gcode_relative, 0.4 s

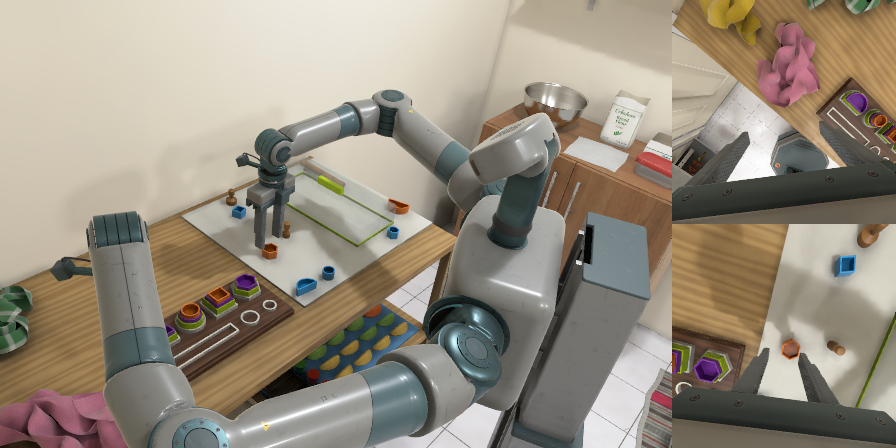R 599 -230 74, 0 1 -100, -24 -97 -1, 54. L 553 368 226, -1 0 -100, 48 -88 0, 128. Base. Camera 86 917 1023, 23 -78 -58, -93 -36 11

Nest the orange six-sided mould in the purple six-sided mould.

T1 G91 G1 X-0.5 Y-5.8 Z-1.2
